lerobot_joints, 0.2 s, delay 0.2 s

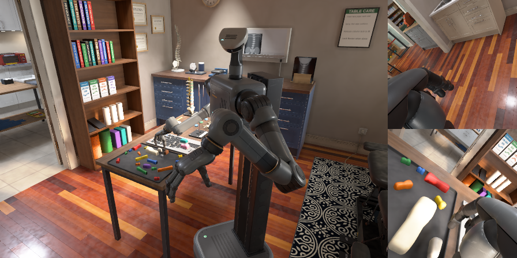R joints -34 47 -5 108 -2 -56 86, 341 -532 53, 2 -3 -100, 53 -85 3, 39, tips 17 8 123, 27 84 125, 6 43 74, -13 40 67. L joints -7 48 37 133 60 -99 11, 422 455 399, 0 0 -100, -100 0 0, 96, tips 17 13 122, 29 -106 123, 6 -107 125, -18 -107 121. Torso joints 729. Base. Camera 586 1006 833, -28 -87 -39, -95 31 -1
{"right_j1.pos": -34.3, "right_j2.pos": 47.1, "right_j3.pos": -5.2, "right_j4.pos": 108.0, "right_j5.pos": -2.2, "right_j6.pos": -56.4, "right_j7.pos": 86.4, "right_grip.pos": 41, "right_thumb_x.pos": 16.5, "right_thumb_y.pos": 8.1, "right_thumb_z.pos": 123.4, "right_index_x.pos": 27.0, "right_index_y.pos": 84.4, "right_index_z.pos": 125.2, "right_middle_x.pos": 5.6, "right_middle_y.pos": 43.5, "right_middle_z.pos": 74.4, "right_ring_x.pos": -13.1, "right_ring_y.pos": 40.0, "right_ring_z.pos": 66.6, "left_j1.pos": -7.2, "left_j2.pos": 48.2, "left_j3.pos": 37.1, "left_j4.pos": 133.0, "left_j5.pos": 60.3, "left_j6.pos": -99.0, "left_j7.pos": 11.3, "left_grip.pos": 100, "left_thumb_x.pos": 16.9, "left_thumb_y.pos": 12.7, "left_thumb_z.pos": 122.0, "left_index_x.pos": 29.1, "left_index_y.pos": -106.0, "left_index_z.pos": 123.5, "left_middle_x.pos": 5.6, "left_middle_y.pos": -106.9, "left_middle_z.pos": 124.6, "left_ring_x.pos": -18.0, "left_ring_y.pos": -107.0, "left_ring_z.pos": 121.0, "t1.pos": 728.7, "forward.pos": 0.0, "left.pos": 0.0, "turn_left.pos": 0.0}

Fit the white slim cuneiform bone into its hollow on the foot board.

{"right_j1.pos": -32.9, "right_j2.pos": 46.9, "right_j3.pos": -6.0, "right_j4.pos": 107.1, "right_j5.pos": -2.6, "right_j6.pos": -55.9, "right_j7.pos": 86.6, "right_grip.pos": 41, "right_thumb_x.pos": 16.4, "right_thumb_y.pos": 8.1, "right_thumb_z.pos": 123.4, "right_index_x.pos": 26.4, "right_index_y.pos": 84.7, "right_index_z.pos": 125.2, "right_middle_x.pos": 5.6, "right_middle_y.pos": 43.9, "right_middle_z.pos": 74.1, "right_ring_x.pos": -13.3, "right_ring_y.pos": 39.9, "right_ring_z.pos": 66.0, "left_j1.pos": -7.1, "left_j2.pos": 48.3, "left_j3.pos": 37.1, "left_j4.pos": 132.9, "left_j5.pos": 60.4, "left_j6.pos": -99.0, "left_j7.pos": 11.3, "left_grip.pos": 100, "left_thumb_x.pos": 16.8, "left_thumb_y.pos": 12.6, "left_thumb_z.pos": 122.0, "left_index_x.pos": 29.1, "left_index_y.pos": -106.0, "left_index_z.pos": 123.5, "left_middle_x.pos": 5.6, "left_middle_y.pos": -106.9, "left_middle_z.pos": 124.6, "left_ring_x.pos": -18.0, "left_ring_y.pos": -107.0, "left_ring_z.pos": 121.0, "t1.pos": 728.1, "forward.pos": -0.3, "left.pos": 0.0, "turn_left.pos": 0.0}
